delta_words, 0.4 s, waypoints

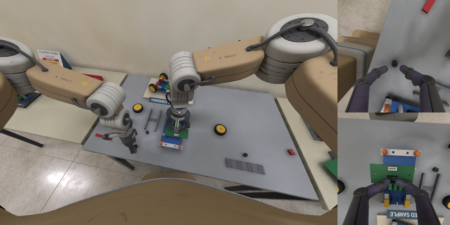R 37 478 251, 0 100 0, -98 0 19, 10, tips 0 -16 144, 0 11 144. L -162 533 193, 0 100 0, -25 0 97, 26, tips 0 22 146, 0 -21 147. Base. Head 0 54. Camera 1374, 0 81 58, 100 0 0

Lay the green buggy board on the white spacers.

R left 24 down 15 near 3 tipaway 0 close 10t500526486i500463475 L right 0 tipaway 0 close 1t500500501i500500500 B500500500 E501500
